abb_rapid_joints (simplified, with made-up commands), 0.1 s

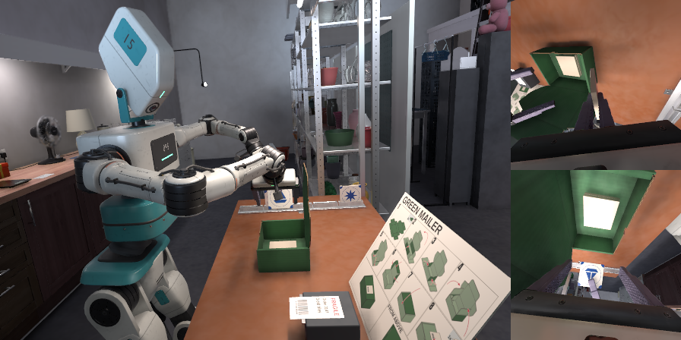R joints 84 30 -85 91 111 -54 -38, 490 56 187, -1 70 -71, -100 -2 0, 114. L joints 107 72 -111 121 87 -49 58, 488 222 173, 44 -38 -81, -2 90 -43, 11. Torso joints 364. Base. Camera 550 -1011 552, -11 97 -23, 99 10 -8
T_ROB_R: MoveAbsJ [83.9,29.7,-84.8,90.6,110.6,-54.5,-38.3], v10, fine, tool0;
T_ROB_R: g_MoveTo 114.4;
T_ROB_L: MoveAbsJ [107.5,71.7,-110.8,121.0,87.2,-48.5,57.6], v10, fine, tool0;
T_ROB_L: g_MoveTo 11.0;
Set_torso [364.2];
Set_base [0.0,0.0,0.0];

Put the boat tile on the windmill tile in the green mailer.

T_ROB_R: MoveAbsJ [83.9,29.7,-84.9,90.7,110.5,-54.4,-38.2], v10, fine, tool0;
T_ROB_L: MoveAbsJ [105.1,68.6,-112.2,122.3,86.8,-38.4,63.6], v400, fine, tool0;
T_ROB_L: g_MoveTo 0.5;
